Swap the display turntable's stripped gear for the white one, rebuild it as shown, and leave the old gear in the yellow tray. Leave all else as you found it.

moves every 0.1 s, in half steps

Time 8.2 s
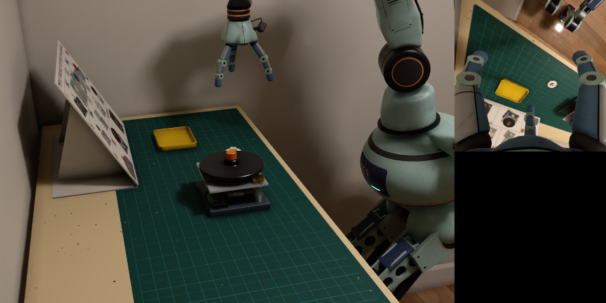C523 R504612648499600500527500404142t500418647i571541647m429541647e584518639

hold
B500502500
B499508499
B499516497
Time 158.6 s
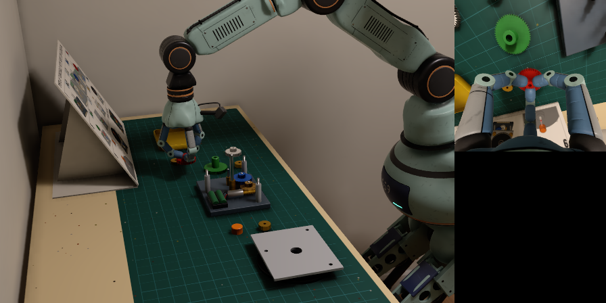C523 R469644580501600500438500421010t500487632i511506632m490506632e548551599

R496546505502508501500
R499532502
R500520500
R500512500
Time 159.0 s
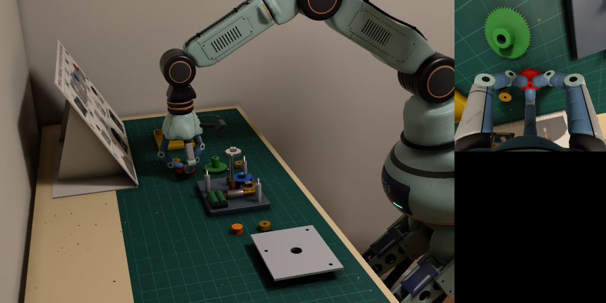C523 R469650581500600500436500423010t500487632i511506632m490506632e546554599

R501508498t500505497i494495495m506497496
Rt500502499i498498499m502499499
R500500500t500499500i501501500m499500500
Rt500497500i503502500m497502500
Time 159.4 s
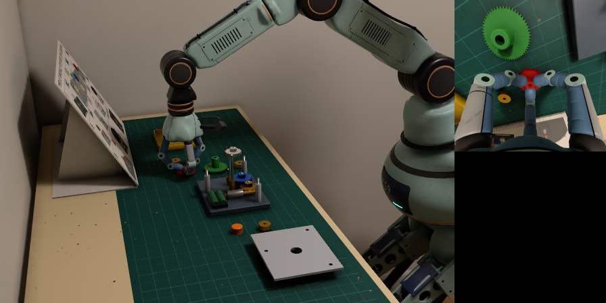C523 R469651581500600500436500423012t500485632i512507632m489507632e546554599

R500500500t500496500i503502500m497502500
hold
Rm498501500
hold
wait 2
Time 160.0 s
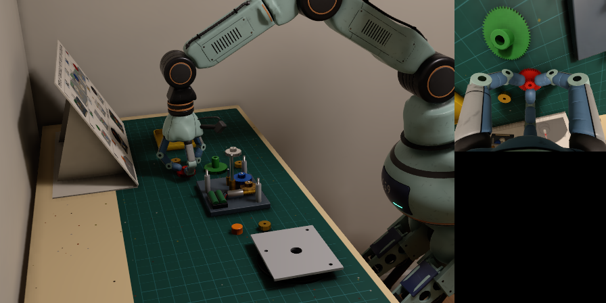C523 R469651581500600500436500423019t500482632i515508632m485509632e546554599

R501480498500502500500
R507456495500506500500i501500500
R523438485500512500500i501501500m499501500
R541430472500518500500t500499500
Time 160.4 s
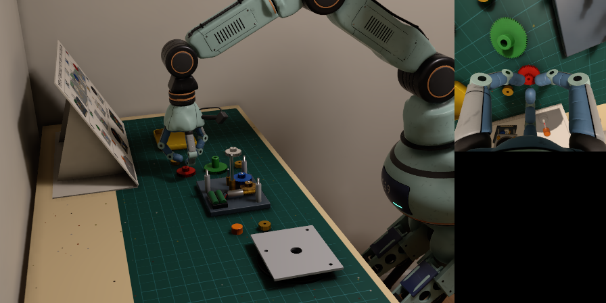C523 R470644580500600500434500425019t500482632i515508632m485509632e550549599

R554432459500524500500i501501500
R565440452500528500500
R573448449500528500500m499500501
R574456447500526500500
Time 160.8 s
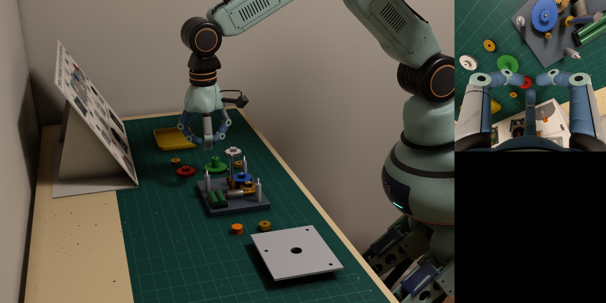C523 R484629569499600500420499441021t500481632i516509632m484510632e562538597

R576464446501526498500
R570474449500524497500
R556490460498516499500
R538502472500510500500
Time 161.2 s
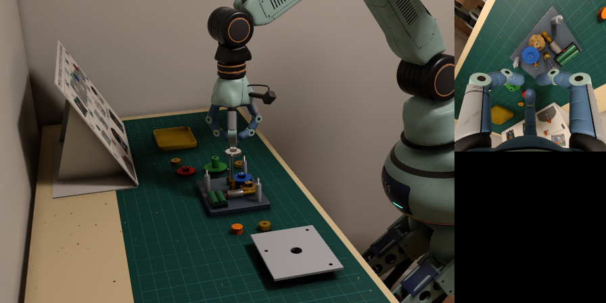C523 R499624558499600500411499455022t500481632i516509632m484509633e572531596

R519506487
R507502495500502497500
R500500500
hold
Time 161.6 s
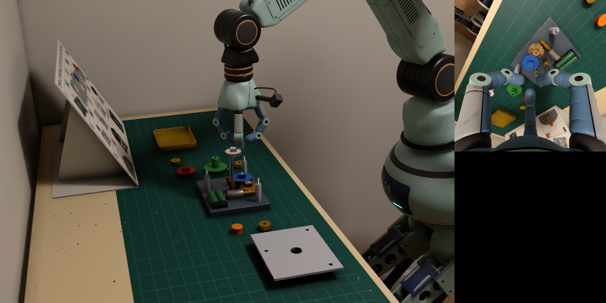C523 R502624556500600500410500457022t500481632i516509632m484509633e572530595

R500504500
R500518500
R500536500
R500556500
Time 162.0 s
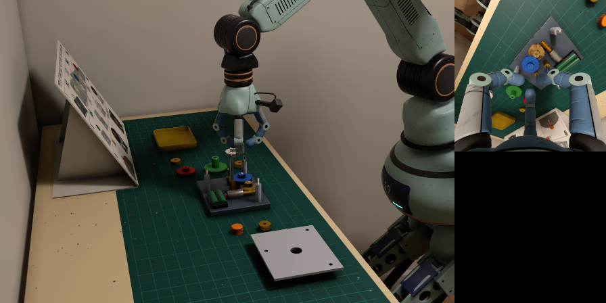C523 R502628556500600500410500457022t500481632i516509632m484509633e571531594

R500566500
R500560500
R502546501
R502532501
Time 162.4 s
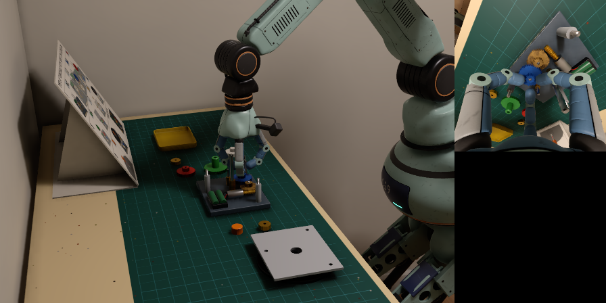C523 R502641556501600500410501457022t500481632i516509632m484509633e567535592

R500520500t500505501i496498501m504497500
R500512500
R500508500t500505500i496498500m505497500
R500504500t500505500i495497500m505498500
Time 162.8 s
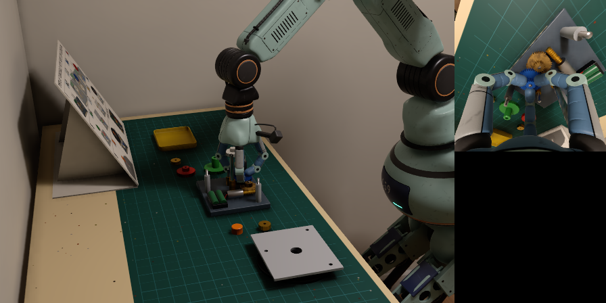C523 R502644556500600500410500457013t500486633i513507633m487507633e566536592

Rt500500499i495497500m501500500
Rt500501499i497498498m503499498
R500504500t500504497i494497495m507496495
Rt500507495i492495492m510494492
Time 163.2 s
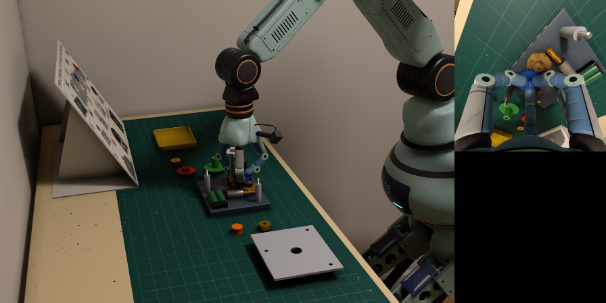C523 R502644556500600500410500457011t500486633i511506632m488506633e566536592

Rt500507495
R500498500i492496494
R500484500
R500466500
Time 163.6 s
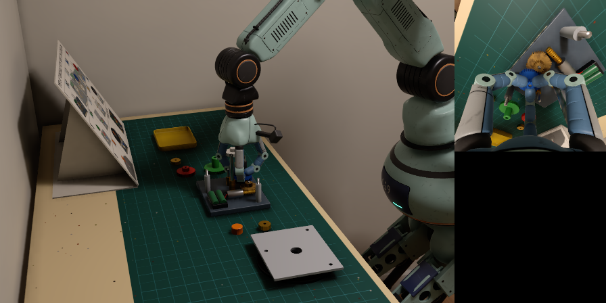C523 R502643556500600500410500457010t500487632i511506632m489506632e566536592

R500440500499502502500
R499420502500504500500
R494406508500508500500
R490404515500512500500
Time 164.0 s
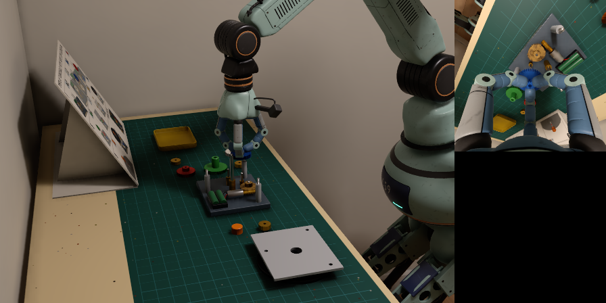C523 R501627557500600500408500460010t500487632i511506632m489506632e572531595

R483408524500514500500
R475418537501512498500
R467438550501512498500
R459460562500514500500
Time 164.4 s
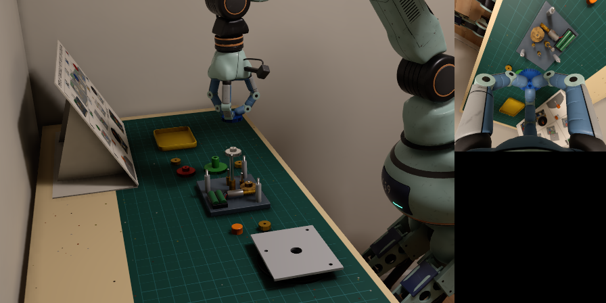C523 R496609565500600500405500469010t500487632i511506632m489506632e574528599

R456490573500514500500
R452514577500514500500
R454536576502516501500
R456554573503516500500
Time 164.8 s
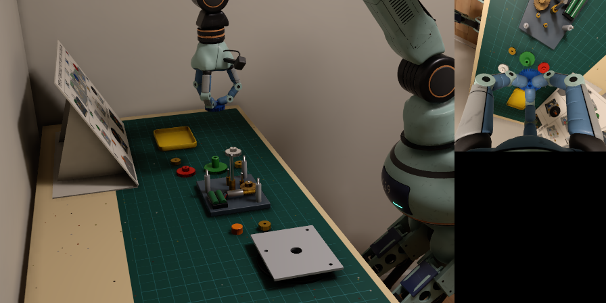C523 R487611581500600499402500480010t500487632i511506632m489506632e569531603

R460566565501514498500
R463574558500514500500
R471580548500514503500
R477588541502514501500
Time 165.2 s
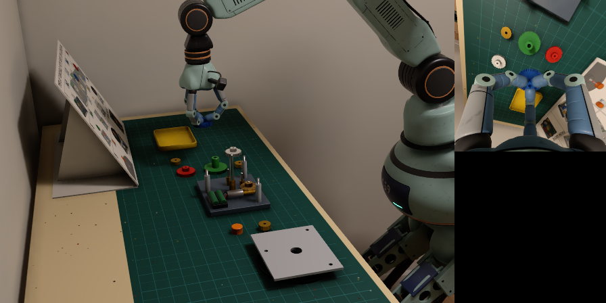C523 R480625593501600499401501490010t500487632i511506632m489506632e560537606

R483590530502512501500i492496495m508493494
R488582518500510503500
R494568511
R499548504500504500500
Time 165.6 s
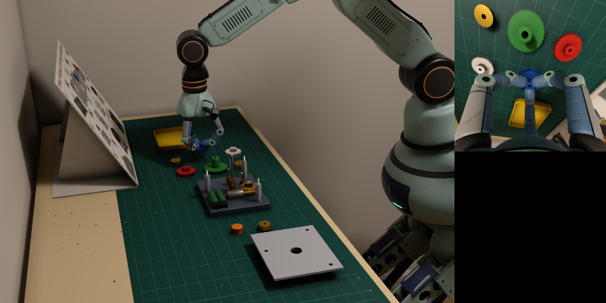C523 R476645599500600500400500498010t500487632i511506632m488506632e553544607

R500532500
R500522500
R500514500
R500508500t500505497i494497496m507495495
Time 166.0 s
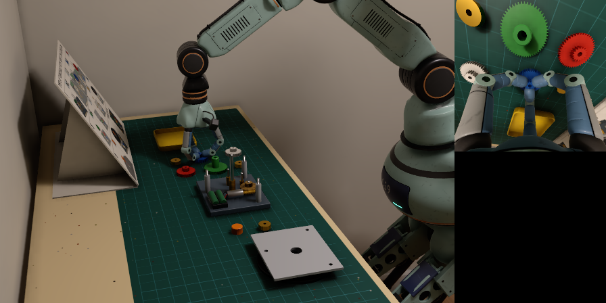C523 R476650599500600500400500499010t500487632i511506632m488506632e551546607

Rt500502499i498499499m503498499
Rt500499500i501500500m499500500
Rt500497500i503502500m497502500
R500500500t500496500i503502500m497502500
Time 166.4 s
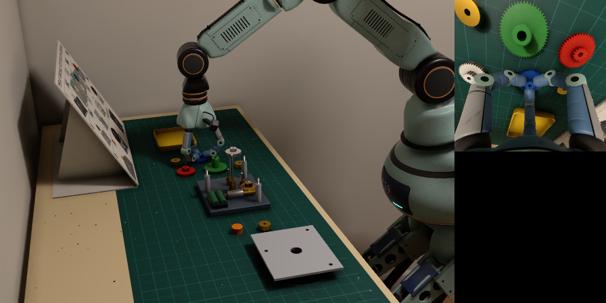C523 R476651599500600500400500499013t500485632i512507632m487506632e551546607

hold
Rm498501500
hold
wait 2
R501480498502502501500
